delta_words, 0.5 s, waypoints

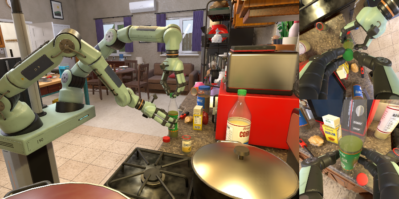R 106 402 965, 86 50 5, 6 0 -100, 46, tips 0 -34 176, 15 34 178, -15 34 178. L 109 249 965, 0 100 0, -75 0 66, 19, tips 0 22 175, 15 -20 177, -15 -21 177. Camera 497, -1 28 96, 100 3 0

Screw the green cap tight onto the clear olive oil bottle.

R up 1 tipaway 0 close 14t500524492i500480495m500480495 L right 2 down 2 away 2 cw 49 close 14t500479491i500516494m500518493
